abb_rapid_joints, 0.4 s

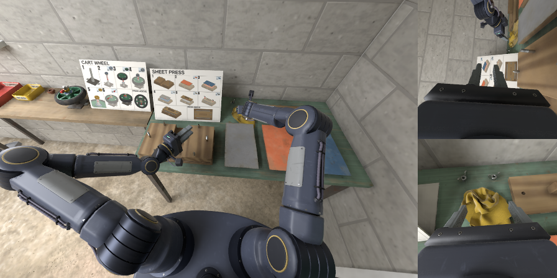R joints 1 66 11 63 83 -27 74, 777 -163 75, 74 -9 -66, -5 -100 8, 94. L joints 63 56 53 134 -49 -42 49, 482 131 197, 82 -57 0, 0 0 -100, 26. Torso joints 515. Base. Camera 48 7 720, 60 5 -80, 8 -100 0
T_ROB_R: MoveAbsJ [1.2,66.3,10.8,63.4,83.2,-26.9,74.2], vmax, fine, tool0;
T_ROB_R: g_MoveTo 93.7;
T_ROB_L: MoveAbsJ [63.5,56.1,53.0,134.4,-49.1,-42.3,49.2], vmax, fine, tool0;
T_ROB_L: g_MoveTo 25.5;
Set_torso [514.8];
Set_base [0.0,0.0,0.0];

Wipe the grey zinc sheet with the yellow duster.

T_ROB_R: MoveAbsJ [2.6,69.2,13.0,59.1,87.7,-26.3,71.7], vmax, fine, tool0;
T_ROB_L: MoveAbsJ [63.5,56.1,53.0,134.5,-49.2,-42.3,49.3], vmax, fine, tool0;
Set_base [-0.1,0.0,0.0];
